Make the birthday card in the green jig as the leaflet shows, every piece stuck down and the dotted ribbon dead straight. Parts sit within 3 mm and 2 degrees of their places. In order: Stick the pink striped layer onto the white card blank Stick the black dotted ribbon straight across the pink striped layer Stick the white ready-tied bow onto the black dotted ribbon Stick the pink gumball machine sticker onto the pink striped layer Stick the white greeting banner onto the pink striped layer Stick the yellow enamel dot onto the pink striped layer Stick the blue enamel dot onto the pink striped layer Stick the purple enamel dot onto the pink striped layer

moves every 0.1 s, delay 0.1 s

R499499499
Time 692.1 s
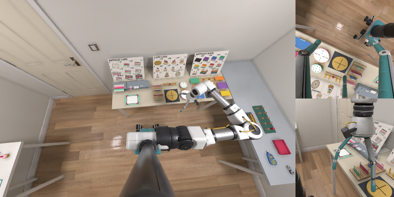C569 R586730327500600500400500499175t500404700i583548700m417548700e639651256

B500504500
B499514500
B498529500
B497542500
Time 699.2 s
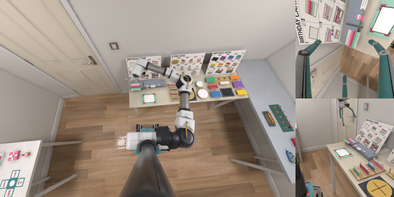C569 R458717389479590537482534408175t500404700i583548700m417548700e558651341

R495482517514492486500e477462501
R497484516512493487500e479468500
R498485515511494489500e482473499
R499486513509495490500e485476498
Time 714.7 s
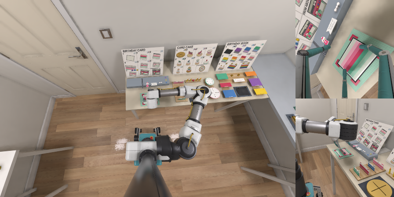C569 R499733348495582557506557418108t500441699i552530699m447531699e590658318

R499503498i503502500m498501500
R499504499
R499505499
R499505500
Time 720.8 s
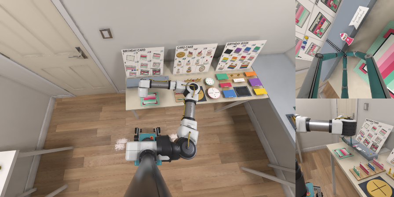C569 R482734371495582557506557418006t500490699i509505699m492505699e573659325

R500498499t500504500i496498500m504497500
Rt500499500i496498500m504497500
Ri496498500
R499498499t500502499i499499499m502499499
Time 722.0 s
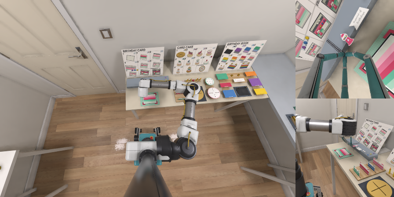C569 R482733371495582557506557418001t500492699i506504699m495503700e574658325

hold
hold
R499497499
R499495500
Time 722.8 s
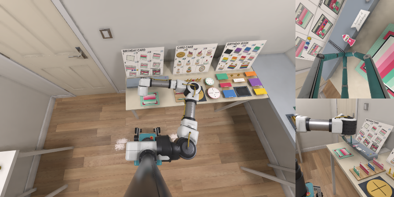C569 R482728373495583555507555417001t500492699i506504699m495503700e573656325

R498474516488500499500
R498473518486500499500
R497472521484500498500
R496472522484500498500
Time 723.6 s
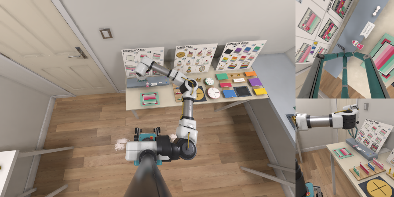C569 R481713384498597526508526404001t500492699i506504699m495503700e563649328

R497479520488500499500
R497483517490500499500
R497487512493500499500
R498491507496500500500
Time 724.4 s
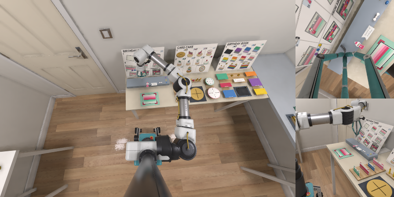C569 R481707390499599512508512401001t500492699i506504699m495503700e553646329

hold
R499498499
R499496500
R499493501
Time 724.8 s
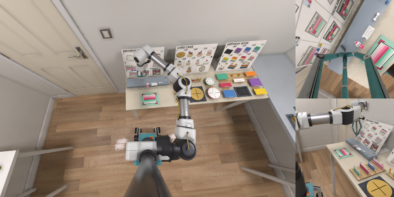C569 R481707390499599512508512401001t500492699i506504699m495503700e553646329

R499490502
R501488502500502500500
R503486500499504500500
R507487496498509501500
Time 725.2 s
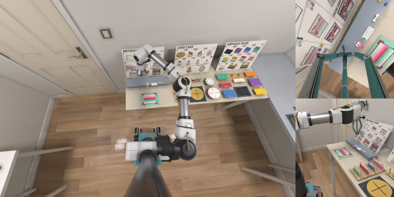C569 R481704391499599512507512401001t500492699i506504699m495503700e553644329

R511489491498514502500
R516493484497520503500
R520497478495525504500
R524500473494529504500
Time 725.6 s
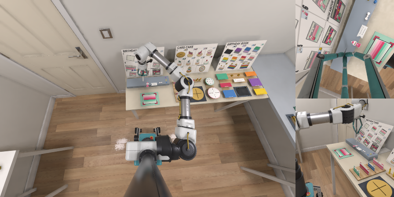C569 R486701387498600509487509401001t500492699i506504699m495503700e558644328

R525501470494532505500
R526501469494532504500
R526502469494532505500
R525502469493531505500
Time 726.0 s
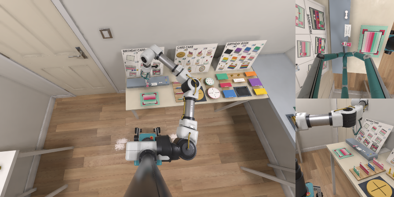C569 R494702377495600504454501411001t500492699i506504699m495503700e570647326

R526503469493532505500e540509487
R527503468493533505500
R528503467493533505500
R528503467493533505500
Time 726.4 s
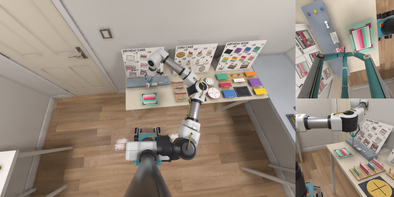C569 R502703367489599500426492433001t500492699i506504699m495503700e584650321

R527502468493533505500
R526502469493532504500
R524503470494530504500
R521505473494527504500
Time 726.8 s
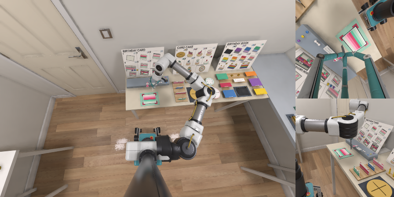C569 R510704358484599498408484464001t500492699i506504699m495503700e596653314

R519507476495524504500
R515510481496518503500
R510512486497513502500
R504514491498508501500
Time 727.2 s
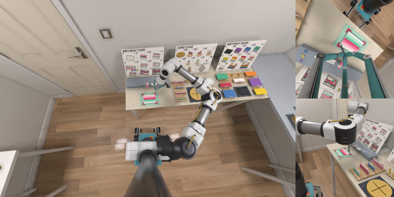C569 R515707351480598498403479487001t500492699i506504699m495503700e604656308

R500515495
R496513497499502499500
R492511498500500498500
R487509498500500497500
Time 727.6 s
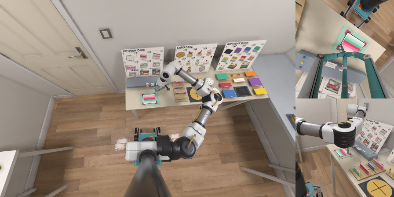C569 R515712350480598498403480491001t500492699i506504699m495503700e604658308

R483507498500500496500
R480506497501500495500
R477505497501500494500
R475505497501500492500
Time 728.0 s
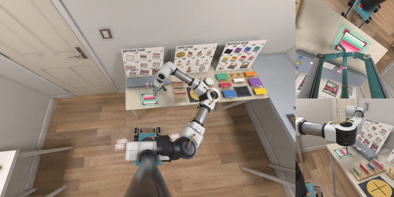C569 R510715350485599498402485491001t500492699i506504699m495503700e599658312

R475505497501500490500
R477506498501500488500
R480506498502500488500
R483506498502500489500
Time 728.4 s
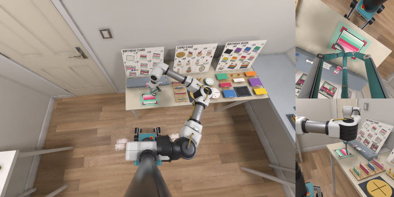C569 R503717349496600499401496490001t500492699i506504699m495503700e588656319

R486504498502500490500
R490503498501500492500
R493502498501500494500
hold
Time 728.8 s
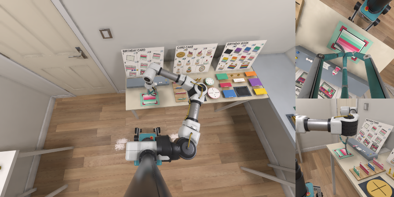C569 R501718349506600500401506490001t500492699i506504699m495503700e581654322

hold
R498499499
hold
hold
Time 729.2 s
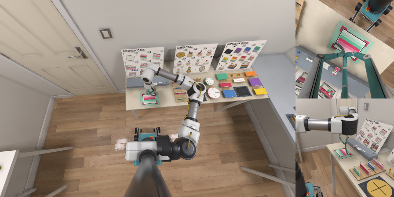C569 R500719349507600500401507490001t500492699i506504699m495503700e580654323

R499499499
hold
hold
R498499498
hold
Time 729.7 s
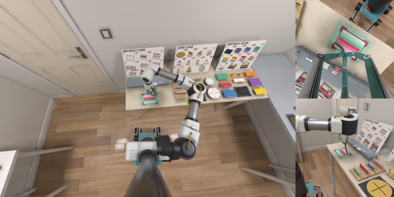C569 R500719349507600500401507490001t500492699i506504699m495503700e580654323

R497499497
hold
hold
hold
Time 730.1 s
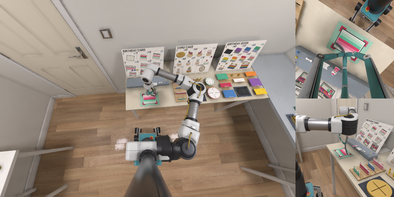C569 R500719348507600500401507490001t500492699i506504699m495503700e579654323

R498499499
hold
R497499499
hold
hold
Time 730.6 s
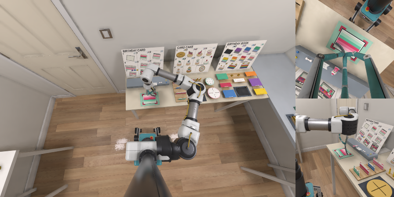C569 R499719348507600500401507490001t500492699i506504699m495503700e579654323

R498499499
hold
hold
R500498499499500501500
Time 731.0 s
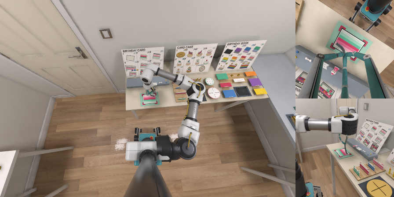C569 R499719348507600500401507490001t500492699i506504699m495503700e579654323

R502497499499500502500
R506495499499500505500
R509494500500500507500
R513492500500500510500
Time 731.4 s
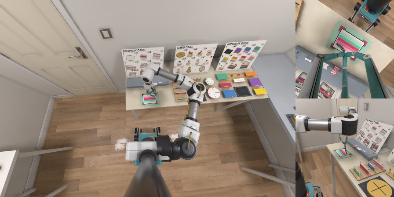C569 R500718348504600499401504490001t500492699i506504699m495503700e582655322

R517491500499500513500
R520490501499500514500
R521490501499500514500
R522490501499500512500
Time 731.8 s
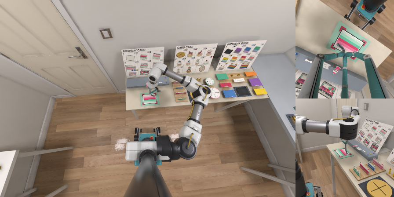C569 R505715349490600499401490490001t500492699i506504699m495503700e594657315

R521490501499500509500
R520491501499500506500
R518492500
R515493500500500502500
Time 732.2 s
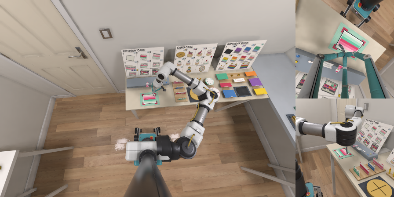C569 R511713350480598498402480491001t500492699i506504699m495503700e602658310

R512494500
R508495500
R505496500
hold
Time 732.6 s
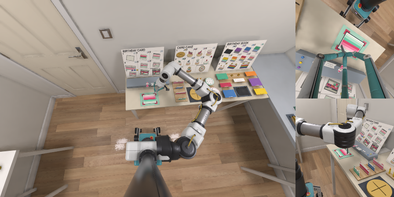C569 R514711350479598498403479491001t500492699i506504699m495503700e605658308

R501498499
hold
hold
hold
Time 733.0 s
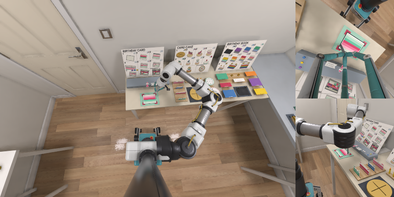C569 R515711350479598498403479491001t500492699i506504699m495503700e605658307

R498500499
R496500499
R495501499
R496501499
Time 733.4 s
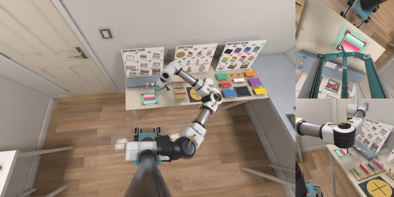C569 R515711350479598498403479491001t500492699i506504699m495503700e605658308

R497502499
R498503499
R498503499
R497503498
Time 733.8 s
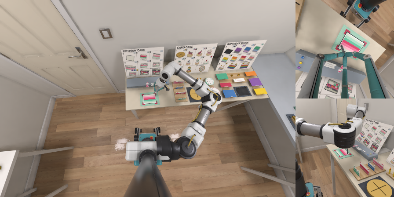C569 R514712350479598498403479491001t500492699i506504699m495503700e604659308

R494502498
R490502498
R485502498500500499500
R482502498500500498500
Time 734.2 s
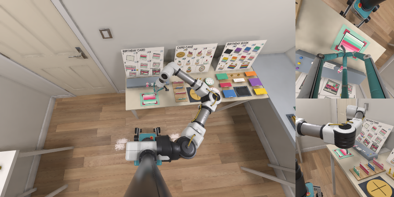C569 R512713350479598498403479491001t500492699i506504699m495503700e603659309

R479503497500500495500e481495514
R479504497501500492500
R479505497501500489500
R480505497502500488500
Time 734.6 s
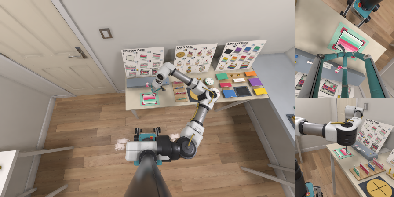C569 R507715349485599498402485490001t500492699i506504699m495503700e595657315

R482505498502500487500
R484505498502500487500
R486505498501500488500
R488504498501500489500
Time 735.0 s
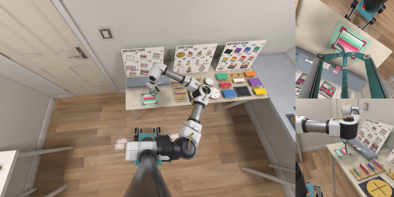C569 R502717349499600500400499490001t500492699i506504699m495503700e585655321

R491504498501500492500
hold
hold
hold
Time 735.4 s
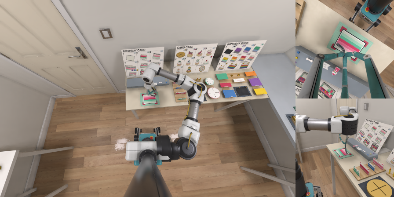C569 R501718349507600500401507490001t500492699i506504699m495503700e580654323

hold
R500499499500500501500
R501497499500500502500
R506495500499500506500
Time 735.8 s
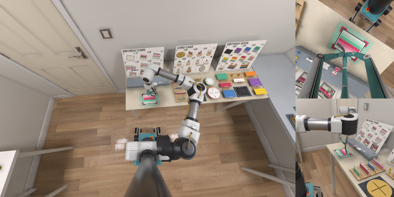C569 R501719349507600500401507490001t500492699i506504699m495503700e581654322

R510493500499500510500
R515492500499500513500
R517491500499500515500
R520491500499500516500
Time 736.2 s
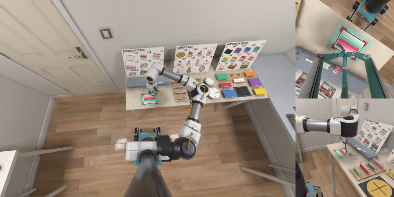C569 R504717349496600499401496490001t500492699i506504699m495503700e591656318

R522491501499500515500
R522492501499500511500
R520492501499499507500
R516493501
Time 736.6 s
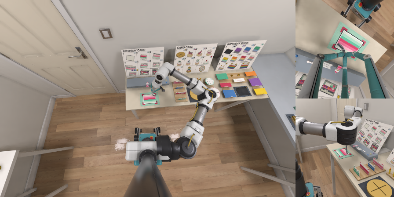C569 R509714349481598498402481490001t500492699i506504699m495503700e601659310

R513495501
R510495500
R506496499
R503496499
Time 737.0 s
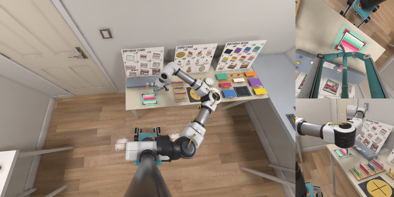C569 R513713350479598498403479490001t500492699i506504699m495503700e604659308

R501496499
hold
R500498499
hold
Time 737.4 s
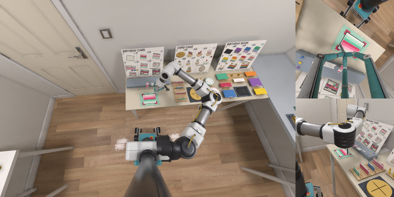C569 R514712350479598498403479490001t500492699i506504699m495503700e604658308

hold
hold
R499500499
R499501499
